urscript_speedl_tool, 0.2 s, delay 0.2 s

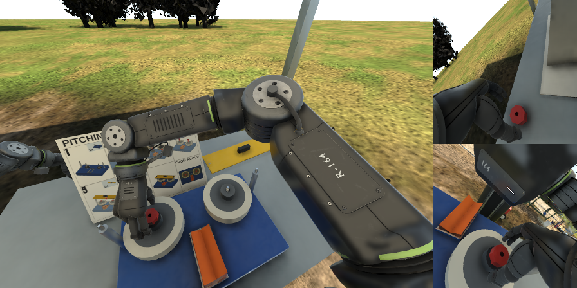R -165 368 149, 0 100 0, 12 0 -99, 60, tips 13 3 105, 20 75 105, 5 76 105, -8 34 55, -18 33 50. L -562 485 382, 0 100 0, -33 0 -94, 61, tips 12 -3 105, 20 -76 105, 5 -76 105, -8 -34 56, -18 -33 50. Base. Camera 541, 0 66 75, 100 0 0

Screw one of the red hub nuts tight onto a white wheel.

speedl(in_tool([0.000, 0.000, 0.000, 0.00, 0.00, 0.00]), a=5) # right
rq_move(75) # right
set_thumb([0.000, 0.014, 0.000]) # right
set_index([-0.001, -0.013, 0.000]) # right
set_middle([-0.002, -0.018, 0.000]) # right
set_ring([0.000, 0.000, 0.000]) # right
set_little([0.000, 0.000, 0.000]) # right
speedl(in_tool([0.000, 0.000, 0.000, 0.00, 0.00, 0.00]), a=5) # left
rq_move(62) # left
set_thumb([0.000, 0.000, 0.000]) # left
set_index([0.000, 0.000, 0.000]) # left
set_middle([0.000, 0.000, 0.000]) # left
set_ring([0.000, 0.000, 0.000]) # left
set_little([0.000, 0.000, 0.000]) # left
set_base([0.000, 0.000, 0.00])
